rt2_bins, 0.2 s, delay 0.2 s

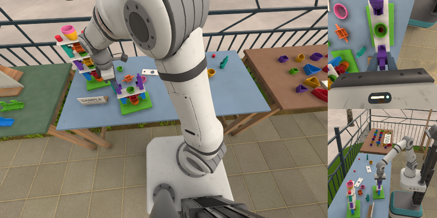R 423 360 218, 0 0 -100, -97 -24 0, 23. Base. Camera -11 145 704, 49 -4 -87, -8 -100 0

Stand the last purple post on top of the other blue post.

0 128 128 122 128 128 128 222 128 128 128
